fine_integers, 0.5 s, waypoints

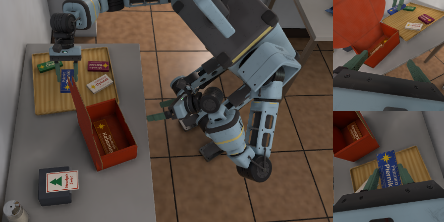R 716 -155 108, 23 52 -82, 91 -41 0, 51. L 503 151 151, 64 -52 -57, -77 -48 -42, 110. Base. Camera 958 743 1221, -37 -44 -82, -85 51 11
71567,-15540,10771,-22826,-14793,-7185,5118,50302,15142,15059,22343,-15596,14285,11000,0,0,0

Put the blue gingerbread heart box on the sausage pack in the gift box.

66804,-706,13234,-19991,-17660,-6260,4729,50293,15140,15077,22346,-15596,14287,11000,-2,14,0
